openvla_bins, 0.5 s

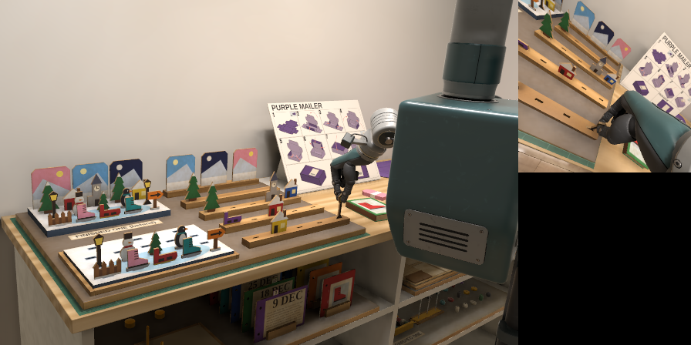R 208 60 1286, -6 96 27, -56 -26 79, 0, tips 15 38 125, 16 53 126, 6 44 74, -10 40 66, -21 39 60. Base. Camera 1280, 6 -96 -27

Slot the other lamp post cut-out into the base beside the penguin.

128 115 124 128 128 128 0 129 132 126 129 124 126 128 128 125 128 127 125 129 127 124 128 128 128
